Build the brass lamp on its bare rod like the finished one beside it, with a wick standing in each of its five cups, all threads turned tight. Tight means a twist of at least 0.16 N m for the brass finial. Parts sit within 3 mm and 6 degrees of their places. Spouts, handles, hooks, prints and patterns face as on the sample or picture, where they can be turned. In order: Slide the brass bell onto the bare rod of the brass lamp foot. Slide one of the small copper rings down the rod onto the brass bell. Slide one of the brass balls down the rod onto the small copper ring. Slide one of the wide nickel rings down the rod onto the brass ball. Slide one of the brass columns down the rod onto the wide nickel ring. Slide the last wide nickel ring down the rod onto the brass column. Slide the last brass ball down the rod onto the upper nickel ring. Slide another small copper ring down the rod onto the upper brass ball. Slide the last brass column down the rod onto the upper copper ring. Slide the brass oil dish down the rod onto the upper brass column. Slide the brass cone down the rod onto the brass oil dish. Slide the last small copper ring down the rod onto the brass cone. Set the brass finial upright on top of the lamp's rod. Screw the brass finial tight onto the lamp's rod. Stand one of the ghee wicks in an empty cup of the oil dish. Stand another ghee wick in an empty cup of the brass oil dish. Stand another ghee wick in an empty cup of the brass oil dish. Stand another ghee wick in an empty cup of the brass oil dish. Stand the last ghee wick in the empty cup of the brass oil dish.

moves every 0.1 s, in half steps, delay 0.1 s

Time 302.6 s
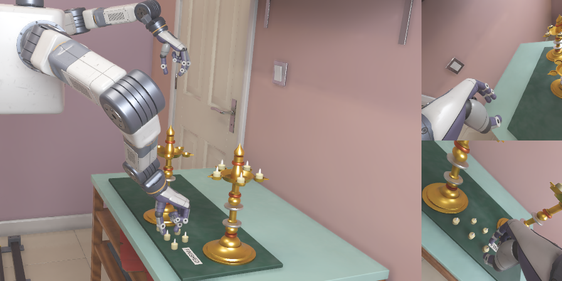C514 R484648571500600500582500557012t515527625i515566625m507543575r490540566l479539560e465548491 L471556695500600500401500510036t515479625i524428626m506427626r490460566l478461560e374523737

R514534499
R504534499
R500530500t500506500i500496500
R500518500
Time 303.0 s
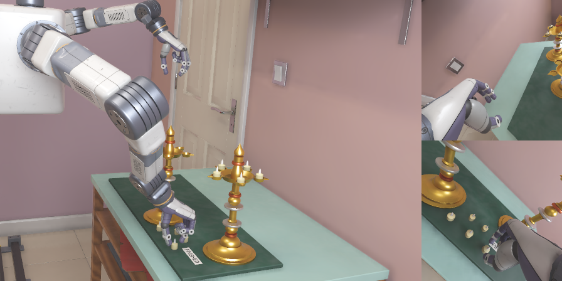C514 R487655571500600500582500557012t515527625i515566625m507543575r490540566l479539560e467552493 L471556695500600500401500510036t515479625i524428626m506427626r490460566l478461560e374522737

R502508500t500506500i500495500
Rt500505500i501495500
Rt500501500i500499500
Rt500505498i501495498m500500498r500500499l500500499
